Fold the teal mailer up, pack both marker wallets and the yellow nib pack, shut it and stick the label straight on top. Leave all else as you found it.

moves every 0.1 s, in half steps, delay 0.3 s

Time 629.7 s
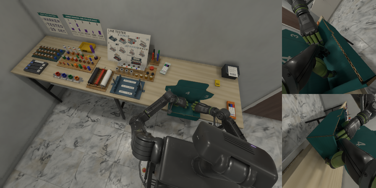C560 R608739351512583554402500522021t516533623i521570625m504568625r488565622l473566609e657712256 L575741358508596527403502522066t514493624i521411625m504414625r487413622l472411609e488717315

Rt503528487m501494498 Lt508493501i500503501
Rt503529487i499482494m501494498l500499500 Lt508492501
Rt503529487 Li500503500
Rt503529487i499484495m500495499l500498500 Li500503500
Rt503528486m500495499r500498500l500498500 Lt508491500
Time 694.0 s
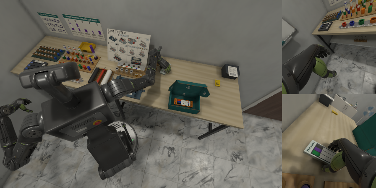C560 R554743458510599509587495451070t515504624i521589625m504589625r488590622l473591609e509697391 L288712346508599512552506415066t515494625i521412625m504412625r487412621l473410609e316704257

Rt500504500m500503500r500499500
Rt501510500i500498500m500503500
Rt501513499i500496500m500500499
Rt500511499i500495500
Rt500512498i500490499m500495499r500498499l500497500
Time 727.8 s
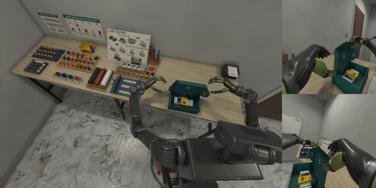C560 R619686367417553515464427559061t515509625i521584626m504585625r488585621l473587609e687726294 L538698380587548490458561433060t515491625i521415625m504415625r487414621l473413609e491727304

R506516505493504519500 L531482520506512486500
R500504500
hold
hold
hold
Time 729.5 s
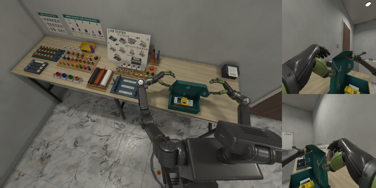C560 R620692370407532516487428568061t515509625i521584626m504585625r488585621l473587609e677737285 L553692386592533477460573445060t515491625i521415625m504415625r487414621l473413609e507724317

R476516476520496498500 L501520462528506489500
R486520467529494498500 L494522460534508488500t500501500
R491520463532492496500 L494524460534510489500i500502500e500514481
R491522465534492496500 L495526462534510489500e493510483
R492522467534492496500 L493528464534510489500i500504500
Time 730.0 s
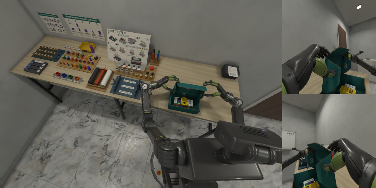C560 R610695367407532517485422561062t515508625i521584626m504585625r488585621l473587609e671741283 L559696377592532478462581456061t515491625i521414625m504415625r487414621l473413609e511731311

R493522469534490496500t499501499 L494530466535512491500t501501500i500505500
R494524468532490494500 L496532468537512491500i500506500e493502496
R496526472532490494500 L495534470536512493500i500507500e486500496
R494526473534490494500t499502500 L496536472536510493500e496500499
R494528475533490492500 L493534477534510494500t500504500i500504501m500497500r500497500l500499500
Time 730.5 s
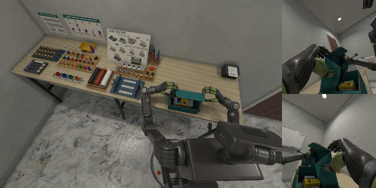C560 R608701358406529519478408533062t516508624i521584626m504585625r488585621l473587609e663745277 L557703367593529480468594489063t515491625i521412625m504415625r487414621l473413609e512734307

R495530476533490492500 L481512487518506499500i499503501
R496528480529490493500t500503501 L470488497503500503500t500504500
R496516487517494495500 L472478498490490509500
L486474494479484513500t500500499i500499500
L496476489474480516500t500499500i500497500
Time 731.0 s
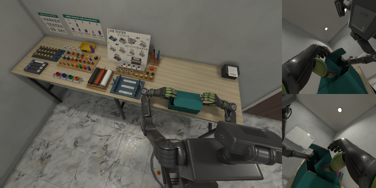C560 R606710351406529520471404501061t514509624i521584626m504585625r488585621l473587609e659747275 L555711361593530481474595519066t515494625i521413626m504413625r487412621l473412609e510734307

Ri500498500 L503476489474478516500i500497499
Rt501499500 L505474488474478516500
Ri500497500 L506474486474480516500
L508474485474480516500
Rt501499500 L509474487473478515500
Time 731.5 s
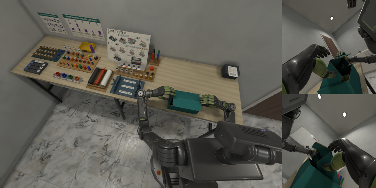C560 R606712349407529520469405493061t514510625i521586626m504585625r488585621l473587609e658747276 L552705360591539488461592497067t515495624i521413626m504412625r487411621l473412609e503736300

Ri500497500 L510474486474478516500
Rt501499500i500496500 L514476485476480516500
L517480486476480516500
L522486489474478516500
Rt501499499 L529492491474478516500
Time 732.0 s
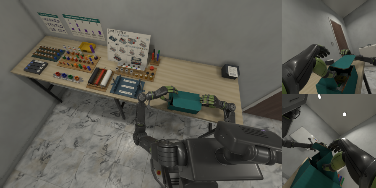C560 R606712349407529520469405493061t515509625i521586625m504585625r488585621l473587609e658747276 L553699357586551495451580465068t515495624i521412625m504412625r487411621l473412609e493735292

L534496494474478516500
L540500494474478516500
Rt501500500 L547504496473478515500
Ri500497499 L553508494472480517500
Rt500501501 L555510494472480517500e520488546
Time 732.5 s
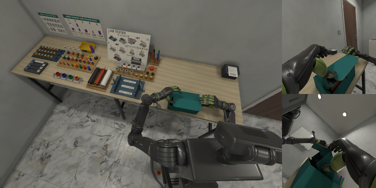C560 R606712349407529520469405493062t515508624i521585625m504585625r488585621l473587609e658747276 L560696355577563498450560438068t515495624i521412625m504412625r487411621l473412609e484730291

L555514494474478516500e534494548
Ri500497500 L556516491474478516500e543494552
L555518489474478516500
Ri500497501 L551520490477480515500
L531514493486486510500
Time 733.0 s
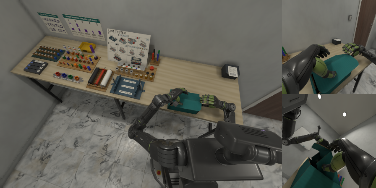C560 R606712349407529520469405493062t515508624i521585625m504585625r488585621l473587609e658747276 L574700353568573494457533416068t515495624i521412625m504412625r487411621l473412609e487725302

L510502497t500499500
L499498498
Rt499500500
L499500498
L498506501
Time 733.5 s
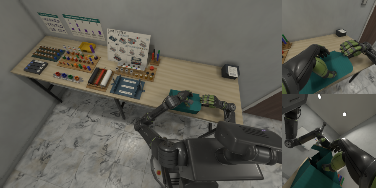C560 R606712349407529520469405493061t515509625i521585626m504585625r488585621l473587609e658747276 L584704352561579491467514407068t515495624i521412625m504412625r487411621l473412609e497724311

L496512501502502499500
L496516501504502499500t499500500
R500496500t500498500i499501500m500502500r500503500l500503500 L496514501
R513486502498500499500 L498508501
R524474511495500497500t500498500i500503500r500502500 L498504501
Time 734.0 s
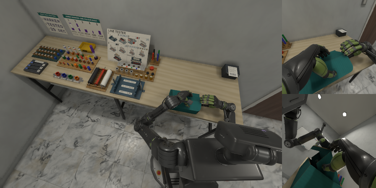C560 R606712349407529520469405493061t515509625i521584626m504585625r488585621l473587609e658747276 L584705352561579491467515407067t516494625i521412625m504412625r487411621l473412609e496725310

R520472546485500492500 Lt498500500
R508476579474500489500 Lt497500500
R491488595469502489500i500501500
R477500595471502486500
R462512589471502486500 Lt497499499
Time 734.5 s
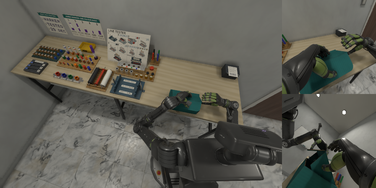C560 R610708354408534518466406498065t515506625i521586626m504587625r488588621l473590609e662745281 L583707352561579492466516407067t516495625i521412625m504412625r488411621l473412609e495726308

R451524580471502488500
R440534569473502487500
R432542558473502485500 Lt497498500
R429550547473502487500
R431550534476502489500 Lr499501501
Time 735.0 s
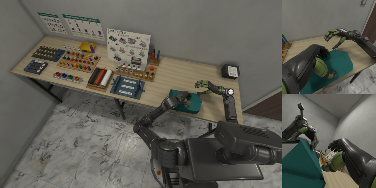C560 R602710378413548506454414524066t515506625i521587626m504587625r488588621l473590609e663735303 L583708352561579492467516407068t516496624i521412625m504412625r488411621l473412609e495726308

R450536513483502491500 Lt497498500
R473518494 L499500498504500501500
R489506491498500499500 L503508503512500498500
L503516510520500496500t498497501r500501500
L503520516518500497500
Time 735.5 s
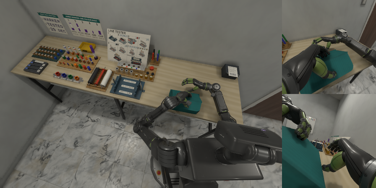C560 R585723389419558494445428543066t515506625i521587626m504587625r488588621l473590609e655731313 L583707352561579492467516407068t515495624i521412625m504412625r487411622l473412609e495726308

L505520522510500499500
L508518525502500499500r500500499
L508514525496500501500
Rt502500500 L505506515t498496500
hold
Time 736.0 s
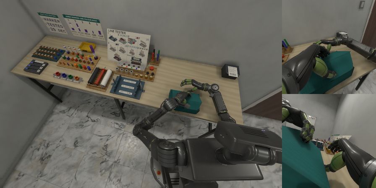C560 R584724388419559494445429544066t514506625i521587626m504587625r488588621l473590609e654732312 L584711356562579501467528410068t515496625i521412625m504412625r487412622l473412609e494729303

L500500500t498495500
Rt503499500
Lt498494499
Rt504499500
L500500500
L499506498510498499500t498494500
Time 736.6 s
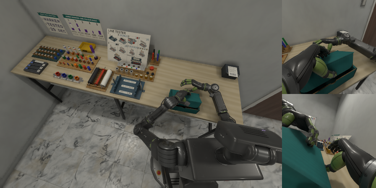C560 R584724388419559494445429543065t513507624i521587626m504587625r488588621l473590609e654732312 L584713359561579499466525409069t515496624i521412625m504412625r487412621l473412609e495729304

Rt505498500 L498516494518498499500
L498520486523498499500
L497520484521500500500
Rt505498500 L499514490513500500500
hold
Rt505498500 Lt497497501r500502501
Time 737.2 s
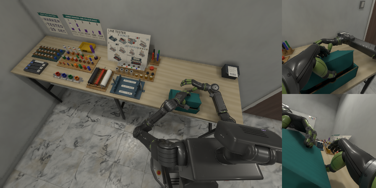C560 R584724388419559494445429543065t514507624i521587626m504587625r488588621l473590609e654732312 L584716358562578508468535412066t515494624i521412625m504412625r487411621l473412609e494732298

Lm501500500
Rt506498500 L501500496498500501500r500503501
L498500488487500506500
L499500482474500512500t498497500
Rt504499500 L499502482467500514500m499501500r500505500l500499500
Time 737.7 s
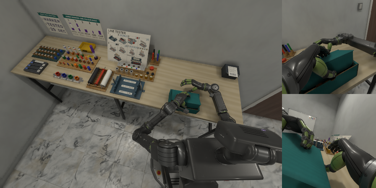C560 R584724388419559494445429543066t514506624i521587626m504587625r488588621l473590609e654732312 L584718357562578513468540414067t515494625i521412625m504411625r487410622l473412609e493733295

L500506485462500514500t501498500i500503501r500501500l500501500
Rt500501500 L500512487460500514500t502495500i500505501m499503500r500501500
Rt497501500 L500516487463500516500t502495500i500505500
Rt496501500 L501514489476500511500t501493500i500502500m500503500r499503501l500497500
Lt500504500i501495500m501500500r498510501
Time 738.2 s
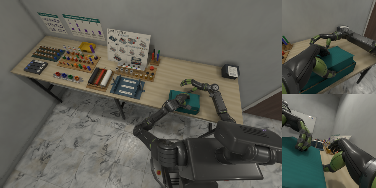C560 R584724388419559494445429543068t519505624i521587626m504587625r488588621l473590609e654732312 L583718354554584496465518408067t513493625i521413625m504410626r488405621l473411609e495729304

Rt498501500 Lm500499500r498512501
Lr498514501
Lr498512500
Lr498510500
R502496499 L501502496r498508500
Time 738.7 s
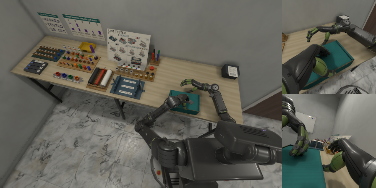C560 R584724388419559494445429544066t516506624i521587626m504587625r488588621l473590609e654732312 L583720352548586482465500406064t515492625i521413626m504412626r489405621l473409609e498727309

R509490508 L501492496
R520480517 L501482496r498505501
R538456509 L501474498r500499501
R555436496 L501474498r501495500
R565426486 L501482498r501494500
